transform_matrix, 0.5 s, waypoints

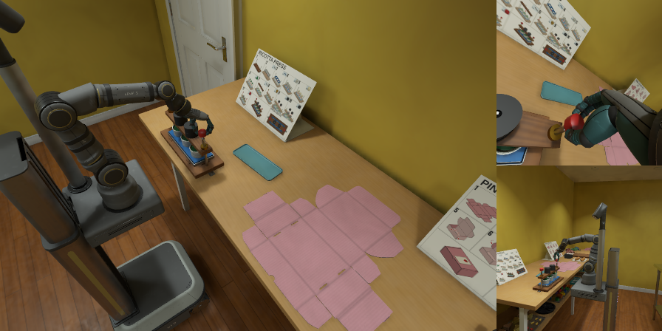R 407 -32 1081, -1 0 -100, 87 -49 0, 24, tips 13 22 104, 20 58 105, 6 59 105. Base. Camera 47 -860 1780, 40 58 -71, 82 -57 0
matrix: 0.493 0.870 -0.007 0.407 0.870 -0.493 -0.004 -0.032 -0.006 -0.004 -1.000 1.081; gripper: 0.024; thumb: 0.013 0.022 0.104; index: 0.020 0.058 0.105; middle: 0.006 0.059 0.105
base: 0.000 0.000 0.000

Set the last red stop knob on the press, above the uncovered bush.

matrix: 0.492 0.870 -0.008 0.407 0.870 -0.492 -0.005 -0.032 -0.008 -0.005 -1.000 1.070; gripper: 0.009; thumb: 0.014 0.031 0.102; index: 0.020 0.054 0.104; middle: 0.005 0.053 0.103
